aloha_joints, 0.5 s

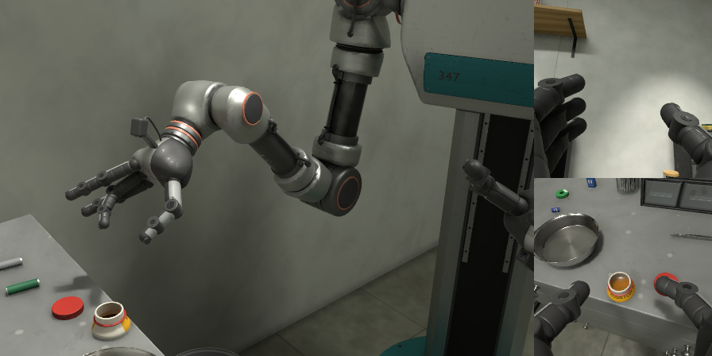R joints 9 3 15 128 12 -80 82, 586 -417 136, 85 -2 -52, -3 -100 -1, 61, tips 0 -41 145, 23 103 129, 0 38 146, -23 103 129. L joints 19 30 -45 107 -121 -37 -125, 547 79 299, 67 -35 66, -44 -90 -2, 69, tips 0 45 145, 23 -42 147, 0 -42 147, -23 -42 147. Torso joints 649. Base. Camera 1161 134 579, -79 -44 -43, -48 88 -1
[0.329, 0.521, -0.777, 1.863, -2.106, -0.654, -2.183, 0.55, 0.000, 0.045, 0.145, 0.023, -0.042, 0.147, 0.000, -0.042, 0.147, -0.023, -0.042, 0.147, 0.157, 0.044, 0.258, 2.242, 0.204, -1.402, 1.426, 0.48, 0.000, -0.041, 0.145, 0.023, 0.103, 0.129, 0.000, 0.038, 0.146, -0.023, 0.103, 0.129, 0.649, 0.000, 0.000, 0.000]

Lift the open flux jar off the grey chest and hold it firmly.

[0.390, 0.360, -0.809, 1.595, -2.343, -1.062, -2.146, 0.55, 0.000, 0.045, 0.145, 0.023, -0.043, 0.147, 0.000, -0.043, 0.147, -0.023, -0.043, 0.147, 0.214, -0.079, 0.159, 2.133, -0.140, -1.449, 1.582, 0.48, 0.000, -0.040, 0.144, 0.023, 0.103, 0.129, 0.000, 0.038, 0.147, -0.023, 0.103, 0.129, 0.649, 0.000, 0.000, 0.000]
